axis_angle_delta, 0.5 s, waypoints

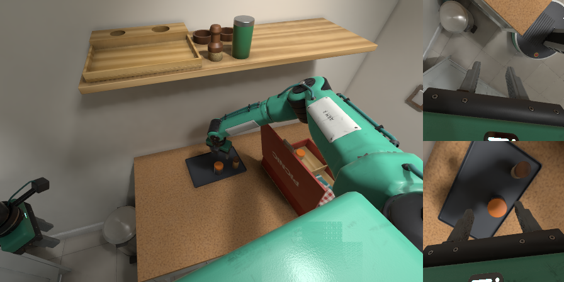R 662 -316 149, 14 -16 -98, -79 -61 -1, 70. L 445 289 368, 4 -11 -99, -94 -35 1, 44. Base. Head -24 48. Camera 128 -31 916, 61 -27 -75, -41 -91 0

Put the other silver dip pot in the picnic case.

right position: -1.3 1.0 -4.2; rotation: 0.79 0.61 -0.07 0.2
left position: 0.0 0.0 0.0; rotation: 0.99 0.11 -0.08 0.1
base: 0.0 0.0 0.0
head: 0.0 0.1
